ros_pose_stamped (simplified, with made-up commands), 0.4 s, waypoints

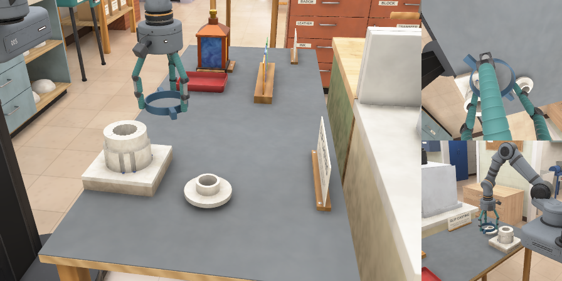R 521 0 150, 1 0 -100, 89 46 1, 109. Base. Camera 789 -908 571, -15 86 -49, 99 16 -1
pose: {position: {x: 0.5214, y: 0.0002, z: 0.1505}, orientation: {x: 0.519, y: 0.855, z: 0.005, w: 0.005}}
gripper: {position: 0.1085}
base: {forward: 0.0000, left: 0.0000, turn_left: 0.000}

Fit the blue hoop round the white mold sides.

pose: {position: {x: 0.4574, y: -0.0926, z: 0.1656}, orientation: {x: 0.694, y: 0.720, z: -0.003, w: 0.003}}
gripper: {position: 0.1028}
